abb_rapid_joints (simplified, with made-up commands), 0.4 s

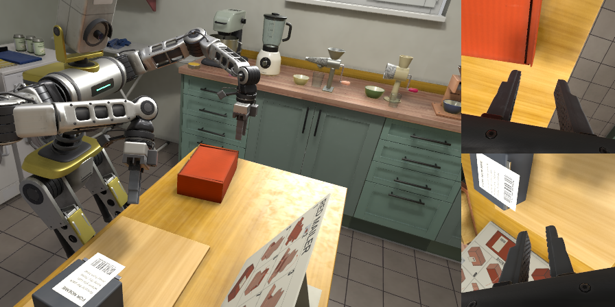R joints 119 59 -112 117 -107 107 31, 425 -362 166, 20 -58 -79, -28 74 -61, 20. L joints 118 23 -126 70 -55 77 33, 544 161 137, 0 -5 -100, 4 100 -5, 40. Torso joints 379. Base. Camera 773 -940 648, -20 86 -47, 96 28 10
T_ROB_R: MoveAbsJ [118.7,58.7,-112.5,117.4,-107.3,107.4,30.8], v10, fine, tool0;
T_ROB_R: g_MoveTo 19.6;
T_ROB_L: MoveAbsJ [117.7,23.2,-125.5,70.5,-55.2,76.6,33.2], v10, fine, tool0;
T_ROB_L: g_MoveTo 40.3;
Set_torso [379.4];
Set_base [0.0,0.0,0.0];

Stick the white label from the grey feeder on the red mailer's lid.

T_ROB_R: MoveAbsJ [112.7,57.7,-120.0,106.6,-119.6,110.9,45.7], v300, fine, tool0;
T_ROB_L: MoveAbsJ [117.6,23.2,-125.5,70.3,-55.2,76.6,32.9], v10, fine, tool0;
Set_base [0.1,0.0,0.0];
